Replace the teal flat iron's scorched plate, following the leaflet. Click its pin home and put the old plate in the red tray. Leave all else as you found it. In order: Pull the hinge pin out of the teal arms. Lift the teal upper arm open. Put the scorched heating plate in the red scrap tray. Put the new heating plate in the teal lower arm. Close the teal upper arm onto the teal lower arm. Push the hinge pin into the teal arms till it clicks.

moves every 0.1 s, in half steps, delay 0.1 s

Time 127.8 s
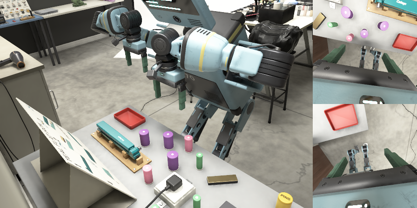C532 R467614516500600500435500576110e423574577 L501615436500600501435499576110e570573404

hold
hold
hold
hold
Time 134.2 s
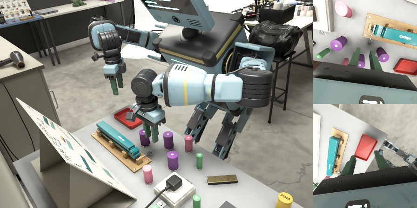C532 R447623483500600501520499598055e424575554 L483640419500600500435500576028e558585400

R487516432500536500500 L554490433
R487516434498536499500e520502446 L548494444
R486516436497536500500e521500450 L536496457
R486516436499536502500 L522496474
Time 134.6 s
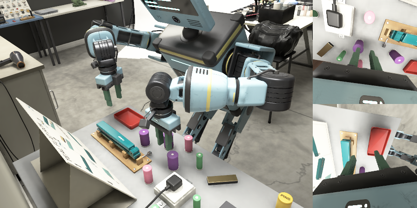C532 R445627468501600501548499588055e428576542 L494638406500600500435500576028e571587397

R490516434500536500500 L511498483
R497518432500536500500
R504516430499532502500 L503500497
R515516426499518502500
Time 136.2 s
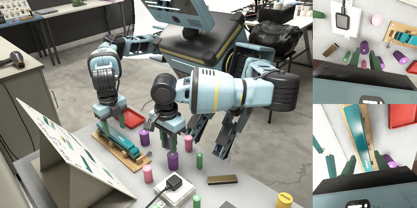C532 R446642436500600500575500566055e445586512 L497637401500600500435500576028e574587396

R497532500
R499520502
R500510500
hold
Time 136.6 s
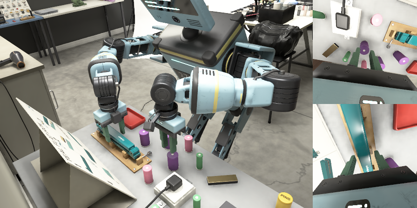C532 R446647436500600500575500566055e444589512 L497637401500600500435500576028e574587396

hold
R500498500500500500460
R500498500500500500460
R500500500500500500460
R500500500500500500460
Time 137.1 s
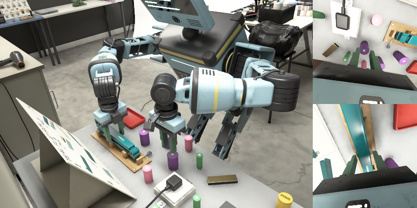C532 R446648436500600500575500566041e444590512 L497637401500600500435500576028e574587396

hold
hold
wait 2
R500488500 L493500505500494500504
R500474500 L484500513500488500500
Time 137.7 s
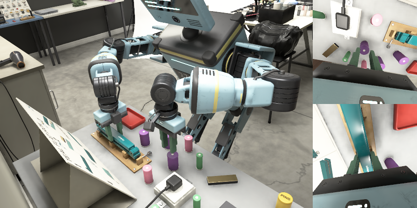C532 R446647436500600500575500566034e444590512 L497637401500600500434500575029e574587396

R499460502 L472500524500480500500
R495454506 L461500530500472500500e461488509
R483458517 L455500535500466500500e453484512
R470468532 L452498538499464502500
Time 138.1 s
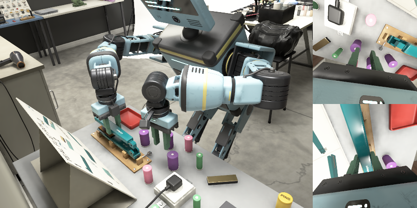C532 R445639437500600500575500566034e444586513 L490637407500600500422500563032e568586397

R453484552 L449500541499464502500
R440494567e449488567 L449500538500464500500
R432498574e451488571 L451500540500464500500
R431498575e455492572 L452498538500464500500
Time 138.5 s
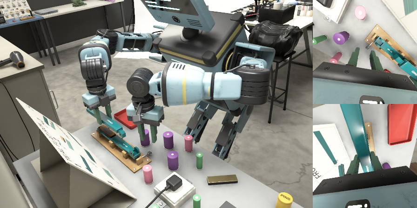C532 R434636450500600500575500566034e436582524 L479637415501600500408500538032e556584401

R431498578e458496574 L452498538499464502500
R430500580e462500576 L452500538499464502500
R430500580e468500575 L452500538500464500500
R431500578 L452500538502464501500
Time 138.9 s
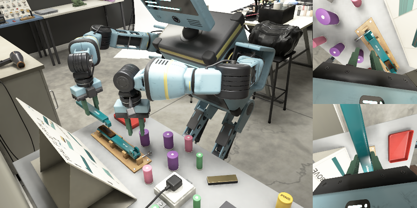C532 R419636467500600500575500566034e426581541 L468637424500600500401500511032e545582406

R430498577 L452500538500464503500
R431498578 L452500538499464502500
R431498578 L451500540500464500500
R434498575 L451498540500464500500
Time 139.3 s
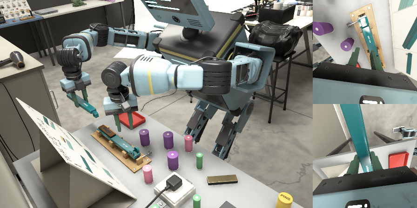C532 R403636484500600500575500566034e420583557 L458637432500600500401500483032e534581413

R443500564 L452498538499464502500e454492545
R453500552 L452500538499464502500
R467498535e499498523 L452498538500464500500
R479498522e501494514 L453500537500466500500
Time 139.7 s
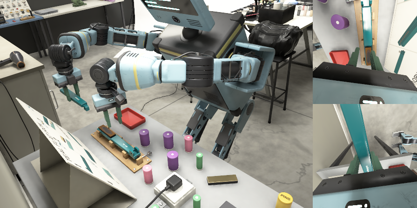C532 R392636498501600500575500566034e418585568 L447637441500600500410500456032e523581423

L457502532500468503500
R497500503 L465504528500472503500
L475510521500482500500
L484520513500490500500
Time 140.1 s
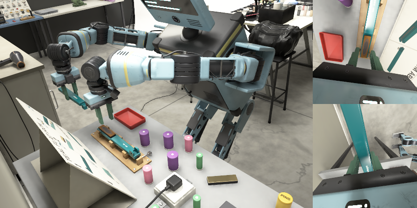C532 R390636499500600500575500566034e418584570 L438637448500600500423500437032e515582433

L493522505
L498516499
L501508498
L500504500
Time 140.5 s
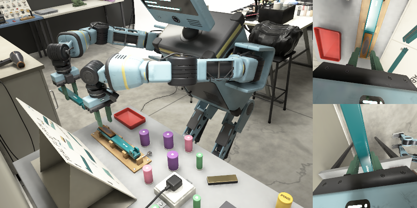C532 R390636499500600500575500566034e418584570 L437642449500600500424500434032e513585435

hold
hold
hold
L500510500
L500522497
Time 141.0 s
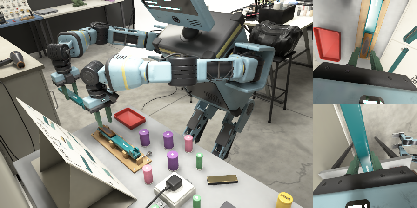C532 R390636499500600500575500566034e418584570 L436642449500600500424500435032e513585435

L498532496500498500500
L498538496
L500532500
L500520500
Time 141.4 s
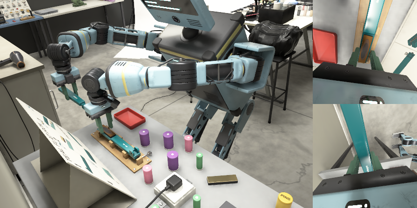C532 R390636499500600500575500566034e418584570 L436649448500600500425500434032e512588434

L500508500
hold
L500500500500500500468
hold
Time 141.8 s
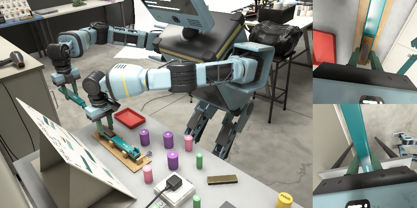C532 R390636499500600500575500566034e418584570 L436651448500600500425500434031e512590434

hold
hold
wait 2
L500486500
L502472501
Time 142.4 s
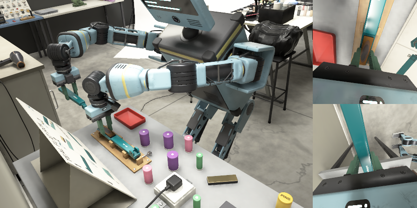C532 R390636499500600500575500566034e418584570 L436651448500600500425500434024e512590434

L508460512
L516460524
L531472544
L544490566
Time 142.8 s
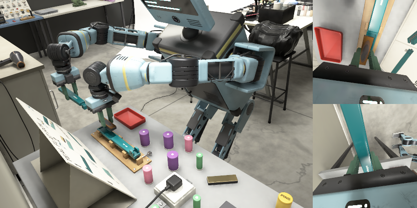C532 R390636499500600500575500566034e418584570 L438643451500600500425500434024e513585434

L552502578e518468491
L557506585500500500500e513470498
L555508581
L546510570
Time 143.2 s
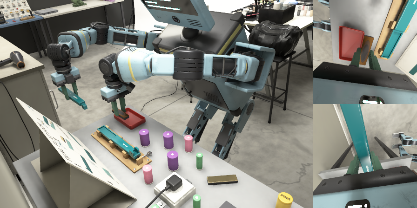C532 R390636499500600500575500566034e418584570 L451643470500600500425499434024e517579432

L533522551
L520534532
L510532516
L503520505
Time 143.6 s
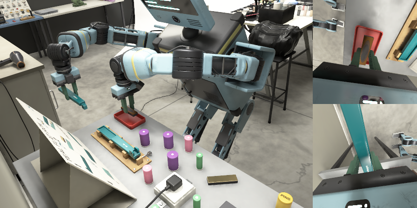C532 R390636499500600500575500566034e418584570 L457649480500600500425500434024e517578432

L502510501
L500504500
hold
hold
hold
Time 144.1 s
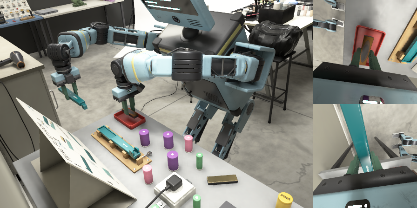C532 R390636499500600500575500566034e418584570 L457650480500600500425500434024e516580432

L501510498
L501520498
L501528498
L500530497
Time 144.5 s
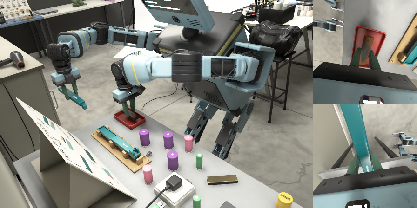C532 R390636499500600500575500566034e418584570 L457653480500600500425500434024e516581432

L498524499
L500518500500500500516
hold
hold
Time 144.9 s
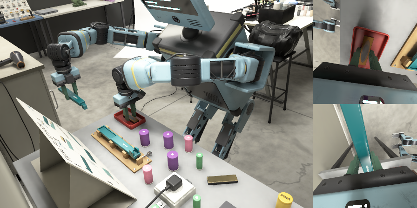C532 R390636499500600500575500566034e418584570 L457658479500600500425500434026e515584432

L500500500
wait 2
L500486500500498500500
L500466500500496500500
L501440498500490500500
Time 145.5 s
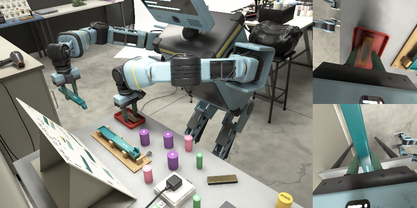C532 R390636499500600500575500566034e418584570 L457657479500600500425500434040e515583432

L507420495500486500500e519450503
L518420481500484500500
L531436466500482500500
L545460447500480500500
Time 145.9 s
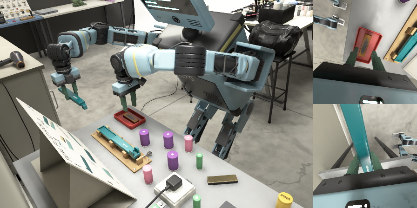C532 R390636500500600500575500566034e418584570 L459642478500600500432500427040e520574431

L557480430500482500500
L564490421500482500500
L568498419498482499500
L570500418498482499500e583494445
